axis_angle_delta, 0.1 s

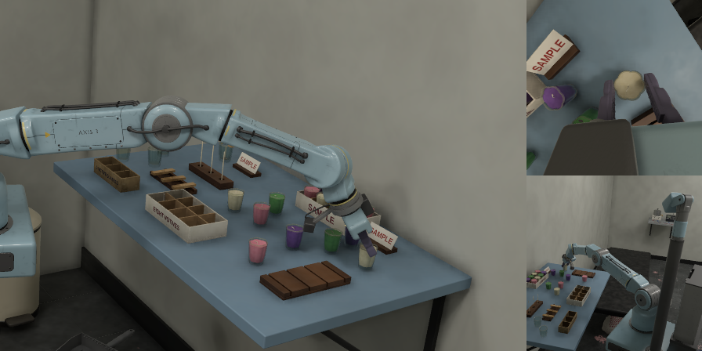R 836 -276 58, 53 -10 -84, -19 -98 0, 38. Base. Camera 20 -1760 806, 34 87 -35, 94 -32 11

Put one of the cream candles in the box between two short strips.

position: 0.0 0.0 3.4; rotation: -0.63 -0.75 0.18 0.1; gripper: 2.8
base: 0.0 0.0 0.0
